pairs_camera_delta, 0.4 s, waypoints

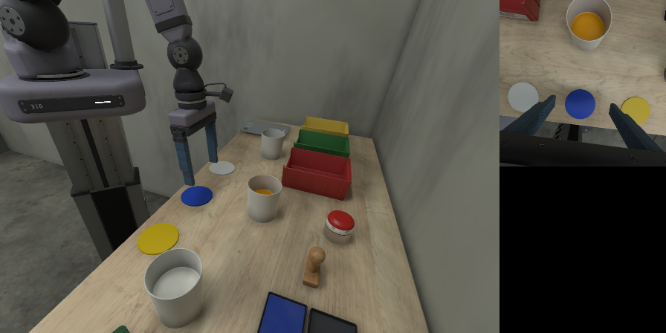R -126 5 601, 3 87 49, -34 47 -81, 112. Camera 1268, 5 -85 -52

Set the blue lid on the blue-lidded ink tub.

position x=-26 y=+42 z=+39 rotation rx=+0.7 ry=-10.8 rz=-8.4
